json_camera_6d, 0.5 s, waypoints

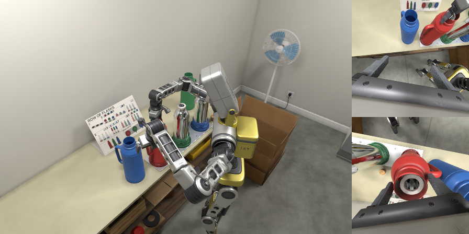R -118 38 1472, 0 77 64, -32 61 -72, 90. L -126 139 1121, -21 46 86, 87 -32 38, 110. Base. Camera 2106, 0 -77 -64
{"right": {"position": [-0.118, 0.038, 1.472], "rotation": [0.947, 0.206, -0.245, -0.320, 0.610, -0.725], "gripper": 0.090}, "left": {"position": [-0.126, 0.139, 1.121], "rotation": [-0.452, -0.828, 0.332, 0.867, -0.321, 0.381], "gripper": 0.110}, "base": [0.000, 0.000, 0.000]}

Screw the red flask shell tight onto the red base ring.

{"right": {"position": [-0.119, 0.038, 1.472], "rotation": [0.942, 0.216, -0.258, -0.336, 0.607, -0.721], "gripper": 0.062}, "left": {"position": [-0.126, 0.140, 1.121], "rotation": [-0.452, -0.828, 0.332, 0.867, -0.321, 0.381], "gripper": 0.110}, "base": [0.000, 0.000, 0.000]}
